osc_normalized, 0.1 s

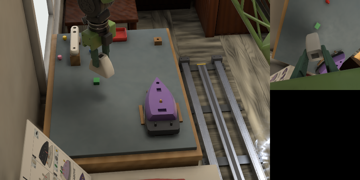R 829 32 151, 0 0 -100, -11 -99 0, 38. Base. Camera 70 962 1054, 42 -63 -65, -83 -55 0

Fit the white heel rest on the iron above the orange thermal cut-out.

[-0.138, 0.019, 0.008, 0.003, 0.004, 0.102, 0.45, 0.000, 0.000, 0.000]
